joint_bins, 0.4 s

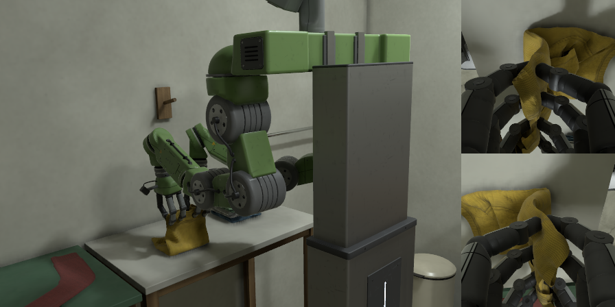R joints -29 2 60 55 122 155 -30, 476 55 113, -3 12 -99, -100 5 4, 0, tips 19 -2 140, 18 13 146, -18 10 145, -18 -7 143. L joints -4 -19 87 45 70 -151 -114, 482 143 114, -4 -11 -99, 100 -5 -3, 0, tips 19 4 141, 18 -11 146, -18 -9 144, -18 7 143. Torso joints 684. Base. Camera -649 823 579, 76 -62 -20, -64 -77 -4

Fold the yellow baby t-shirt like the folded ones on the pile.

129 133 123 127 130 125 129 0 128 128 128 128 128 128 128 128 128 128 128 128 128 134 123 126 126 130 126 0 128 128 128 128 128 128 128 128 128 128 128 128 128 128 128 128
